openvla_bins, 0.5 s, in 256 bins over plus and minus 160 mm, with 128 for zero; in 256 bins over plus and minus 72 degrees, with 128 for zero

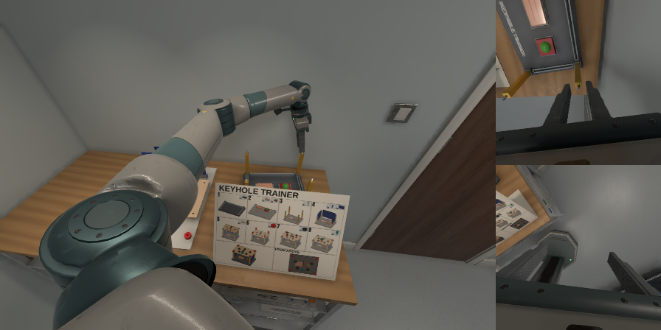R 461 152 160, 0 75 66, 68 49 -55, 128. L 243 -82 883, 22 73 64, 1 -66 75, 32. Base. Head 47 41. Camera 723, 0 -75 -66

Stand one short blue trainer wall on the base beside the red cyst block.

128 128 128 128 128 128 255 126 127 126 128 119 138 64 128 128 128 128 128
